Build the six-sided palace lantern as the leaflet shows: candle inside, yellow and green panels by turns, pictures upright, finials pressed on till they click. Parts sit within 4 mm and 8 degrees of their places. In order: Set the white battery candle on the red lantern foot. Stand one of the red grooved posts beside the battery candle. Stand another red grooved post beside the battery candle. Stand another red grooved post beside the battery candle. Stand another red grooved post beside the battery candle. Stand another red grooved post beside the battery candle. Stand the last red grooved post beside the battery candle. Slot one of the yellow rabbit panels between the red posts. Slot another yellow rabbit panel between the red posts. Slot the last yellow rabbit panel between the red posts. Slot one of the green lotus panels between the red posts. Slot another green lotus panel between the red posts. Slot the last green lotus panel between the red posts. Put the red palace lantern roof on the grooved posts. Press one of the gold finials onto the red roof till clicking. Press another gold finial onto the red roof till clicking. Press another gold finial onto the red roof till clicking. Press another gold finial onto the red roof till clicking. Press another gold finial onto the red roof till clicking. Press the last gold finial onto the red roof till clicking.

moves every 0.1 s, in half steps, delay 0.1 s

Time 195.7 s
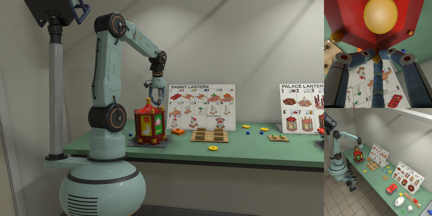C512 R491566595496599511470488595009t500486645i509505645m489507645e447470523

R500510500
R500510500m525481479
R500510500
R500510500
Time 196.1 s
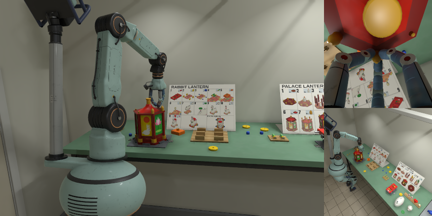C512 R491569595496599511470488595009t500486645i509505645m489506645e448471524

R500510500
R500510500
R498512499
R498514499
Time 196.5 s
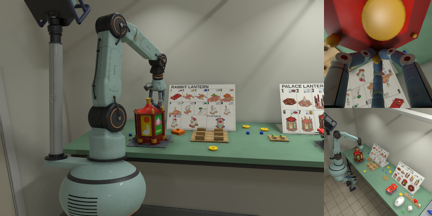C512 R491570595496599511470488595009t500486645i509505645m489506645e448471524

R500516500
R500516500
R502500501500500500500t500523486i472484477m528484478
R500500500
